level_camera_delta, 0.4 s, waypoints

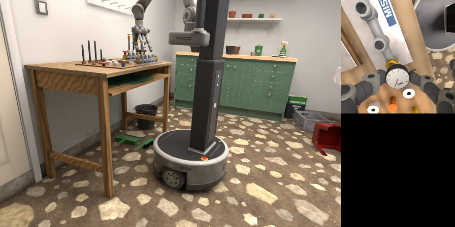R -237 41 1642, 3 100 -3, 70 -4 -71, 37, tips 0 -32 175, 30 99 175, 0 28 177, -30 99 175. Base. Camera 999, 1 32 95, 100 -5 0

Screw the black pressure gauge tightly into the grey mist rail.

R487499502501500501485t500517495i500500500m500475491r500500500 B500500500
